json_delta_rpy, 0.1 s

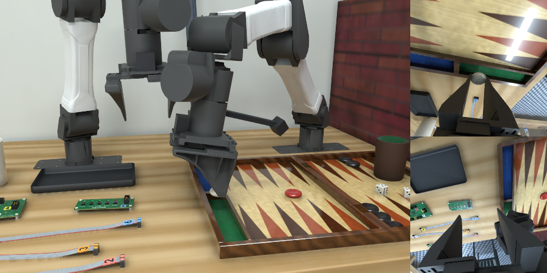R 297 -143 162, -2 3 -100, 1 100 3, 75. L 395 -29 50, 0 -17 -98, 100 -3 1, 30. Camera 978 -170 298, -95 19 -26, 19 98 0

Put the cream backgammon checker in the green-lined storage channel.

{"left": {"position": {"x": 1.2, "y": -0.4, "z": 0.1}, "rotation": {"roll": 0.1, "pitch": -0.2, "yaw": 0.0}, "grip": 0.34}}
